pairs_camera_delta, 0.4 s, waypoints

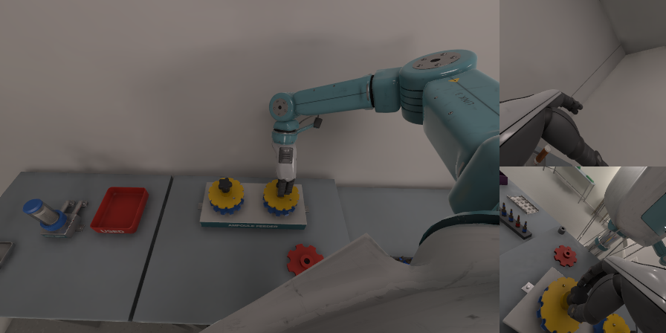R 100 48 666, 2 53 85, -9 84 -53, 33, tips 15 22 124, 21 70 125, 4 71 125. L -492 217 346, -12 -85 52, 94 7 32, 96, tips 15 12 123, 21 -106 124, 4 -106 125. Base. Head -28 51. Camera 1547, 0 -63 -78

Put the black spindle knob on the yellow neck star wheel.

R: position x=+0 y=+4 z=+4 rotation rx=+0.3 ry=+0.2 rz=+0.3 grip=-15 thumb thumb_x=+3 thumb_y=+17 thumb_z=-3 index index_x=-1 index_y=-11 index_z=-2 middle middle_x=+1 middle_y=-6 middle_z=-2 | L: position x=+0 y=+0 z=+0 | base forward=+0 left=+0 turn_left=+0.0
